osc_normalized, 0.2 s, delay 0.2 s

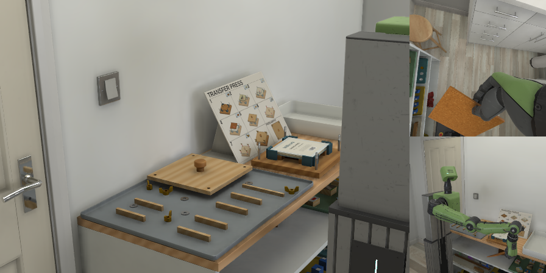R 627 -59 225, -63 34 -70, 56 -41 -71, 0, tips 14 37 124, 23 52 124, 7 53 124, -10 43 56. Base. Camera -1481 -439 766, 77 55 -31, 58 -82 -2

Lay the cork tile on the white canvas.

[0.000, 0.001, 0.002, 0.000, 0.000, 0.000, 1.00, 0.009, 0.003, -0.001, 0.000, 0.000, 0.000, 0.000, 0.000, 0.000, 0.000, 0.000, 0.000, 0.000, 0.000, 0.082]
